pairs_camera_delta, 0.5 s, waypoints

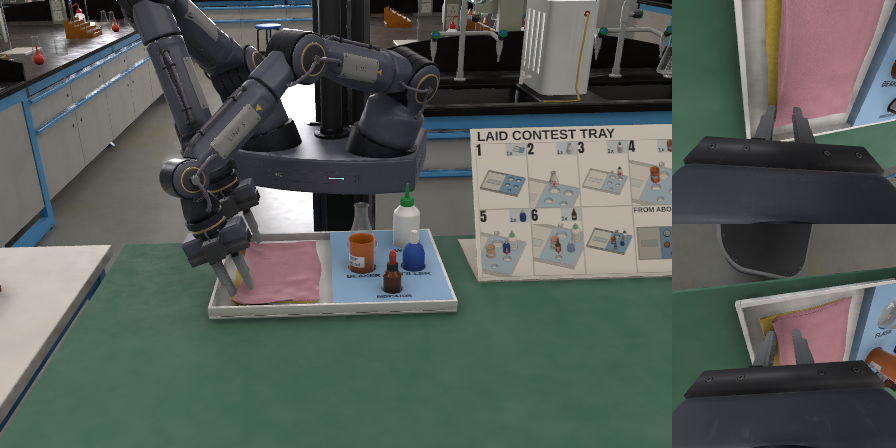R -183 33 1329, 36 85 39, 93 -34 -12, 25. L -176 112 1151, 36 85 39, 93 -34 -13, 25. Base. Camera 1404, -2 -91 -41

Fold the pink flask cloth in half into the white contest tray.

R: position x=-22 y=-80 z=-35 rotation rx=-0.1 ry=-2.8 rz=+7.8 grip=+40 | L: position x=-23 y=-80 z=-35 rotation rx=-0.4 ry=-2.9 rz=+7.5 grip=+40 | base forward=+0 left=+0 turn_left=+0.0
